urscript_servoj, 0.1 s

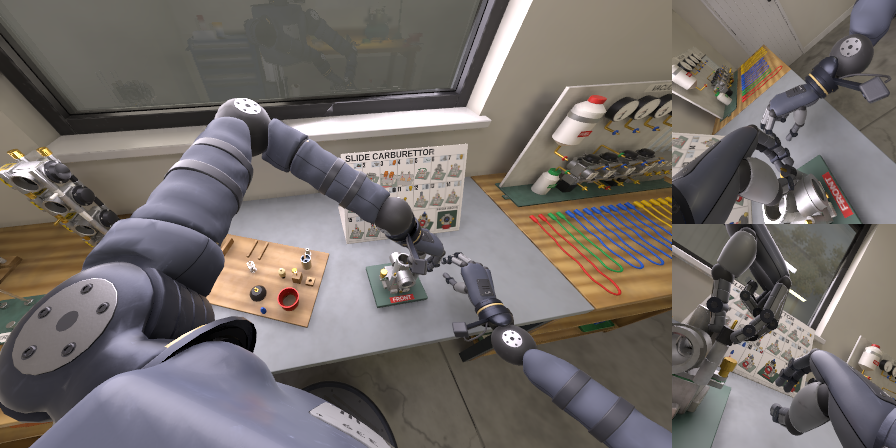R joints 46 43 -85 98 -61 -24 129, 566 -48 73, 50 51 -70, 63 34 70, 23, tips 15 28 124, 24 66 125, 6 66 126, -10 40 66, -21 39 60. L joints 98 32 -118 113 55 -38 53, 486 24 128, 0 0 -100, -67 74 0, 10, tips 16 -35 124, 23 -59 125, 6 -60 125, -10 -41 57, -22 -41 51. Torso joints 723. Base. Head 32 48. Camera 116 42 633, 56 36 -74, 54 -84 0
servoj([0.8053, 0.7548, -1.4852, 1.7187, -1.0694, -0.4252, 2.2527]) # right
rq_move(194) # right
set_thumb([0.015, 0.028, 0.124]) # right
set_index([0.024, 0.066, 0.125]) # right
set_middle([0.006, 0.066, 0.126]) # right
set_ring([-0.010, 0.040, 0.066]) # right
set_little([-0.021, 0.039, 0.060]) # right
servoj([1.7022, 0.5587, -2.0553, 1.9698, 0.9547, -0.6587, 0.9258]) # left
rq_move(229) # left
set_thumb([0.016, -0.035, 0.124]) # left
set_index([0.023, -0.059, 0.125]) # left
set_middle([0.006, -0.060, 0.125]) # left
set_ring([-0.010, -0.041, 0.057]) # left
set_little([-0.022, -0.041, 0.051]) # left
set_torso([0.723])
set_base([0.000, 0.000, 0.0000])
set_head([0.5660, 0.8383])

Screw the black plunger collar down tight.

servoj([0.8052, 0.7547, -1.4848, 1.7177, -1.0707, -0.4246, 2.2542]) # right
set_thumb([0.014, 0.028, 0.124]) # right
set_index([0.023, 0.066, 0.125]) # right
set_middle([0.005, 0.066, 0.126]) # right
set_little([-0.022, 0.039, 0.060]) # right
servoj([1.6939, 0.5561, -2.0456, 1.9712, 0.9380, -0.6789, 0.9553]) # left
rq_move(255) # left
set_thumb([0.016, -0.038, 0.123]) # left
set_index([0.023, -0.058, 0.125]) # left
set_middle([0.006, -0.058, 0.124]) # left
set_ring([-0.011, -0.042, 0.057]) # left
set_little([-0.021, -0.041, 0.052]) # left
set_base([0.000, 0.000, 0.0001])
